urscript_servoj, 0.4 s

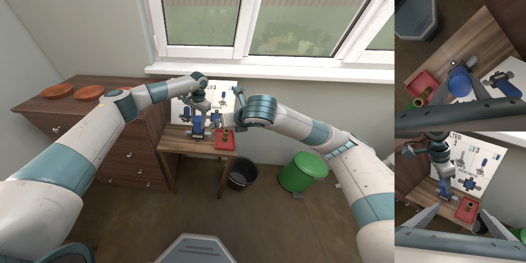R joints 68 32 -62 134 -134 102 67, 592 -88 219, 62 18 -76, 28 -96 0, 128. L joints 84 12 -85 67 -97 91 20, 721 45 102, 0 0 -100, 57 82 0, 56. Torso joints 612. Camera 138 5 620, 71 6 -71, 8 -100 0
servoj([1.1900, 0.5599, -1.0744, 2.3312, -2.3351, 1.7836, 1.1611]) # right
rq_move(1) # right
servoj([1.4586, 0.2181, -1.4826, 1.1722, -1.7017, 1.5837, 0.3446]) # left
rq_move(144) # left
set_torso([0.612])

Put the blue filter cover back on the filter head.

rq_move(0) # right
servoj([1.4746, 0.2219, -1.5179, 1.1735, -1.6740, 1.5598, -0.6832]) # left
rq_move(164) # left
